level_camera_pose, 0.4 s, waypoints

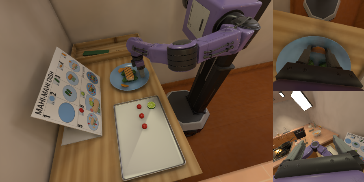R 74 39 633, -12 7 -99, -99 10 13, 94. L -5 571 636, 14 99 3, 21 0 -98, 49. Camera 593, -5 77 64, 100 7 0
R519510408488507401401510513094 L499643409514599503521500402049

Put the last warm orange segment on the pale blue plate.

L499643409514599503521500402059
